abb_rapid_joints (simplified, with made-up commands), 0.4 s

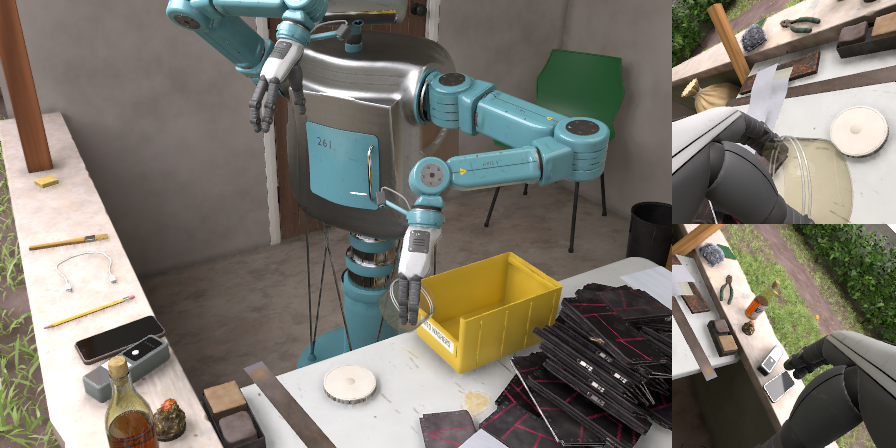R joints 139 7 -84 103 -87 96 -84, 408 43 419, 0 0 -100, 100 0 0, 96, tips 15 -12 123, 21 106 124, 4 106 125. L joints 86 78 -86 130 50 -76 81, 456 350 145, -7 -5 -100, -91 -40 8, 79, tips 15 2 125, 21 -91 126, 5 -91 126. Torso joints 241. Camera 1339 801 816, -73 -50 -46, -56 83 -1
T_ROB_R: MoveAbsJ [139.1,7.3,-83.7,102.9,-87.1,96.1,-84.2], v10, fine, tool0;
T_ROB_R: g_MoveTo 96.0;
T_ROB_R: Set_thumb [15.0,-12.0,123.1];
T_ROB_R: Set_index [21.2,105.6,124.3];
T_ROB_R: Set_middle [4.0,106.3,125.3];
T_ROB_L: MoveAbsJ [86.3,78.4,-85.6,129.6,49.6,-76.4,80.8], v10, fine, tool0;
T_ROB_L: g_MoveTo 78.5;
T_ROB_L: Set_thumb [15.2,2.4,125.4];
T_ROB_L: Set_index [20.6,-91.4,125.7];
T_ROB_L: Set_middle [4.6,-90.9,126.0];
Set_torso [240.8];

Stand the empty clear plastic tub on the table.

T_ROB_R: MoveAbsJ [139.0,7.3,-83.7,102.9,-87.1,96.0,-84.1], v10, fine, tool0;
T_ROB_L: MoveAbsJ [85.1,60.5,-94.0,123.6,35.7,-91.4,83.3], v200, fine, tool0;
T_ROB_L: g_MoveTo 63.7;
T_ROB_L: Set_thumb [16.0,-11.0,126.8];
T_ROB_L: Set_index [20.2,-79.0,125.6];
T_ROB_L: Set_middle [5.0,-86.5,125.8];
